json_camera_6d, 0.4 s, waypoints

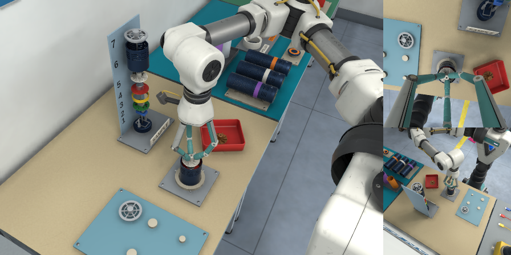R 0 71 864, -6 69 72, 75 -45 48, 9, tips 0 -12 199, 9 5 199, -9 6 199. Camera 785, 6 -69 -72
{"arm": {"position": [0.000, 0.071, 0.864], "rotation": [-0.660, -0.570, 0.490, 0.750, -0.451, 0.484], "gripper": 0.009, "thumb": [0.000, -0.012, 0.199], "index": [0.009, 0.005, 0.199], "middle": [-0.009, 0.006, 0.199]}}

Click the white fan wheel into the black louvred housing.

{"arm": {"position": [0.001, 0.078, 0.872], "rotation": [-0.660, -0.568, 0.491, 0.749, -0.452, 0.483], "gripper": 0.000, "thumb": [0.000, -0.006, 0.197], "index": [0.002, 0.000, 0.196], "middle": [-0.002, 0.001, 0.197]}}
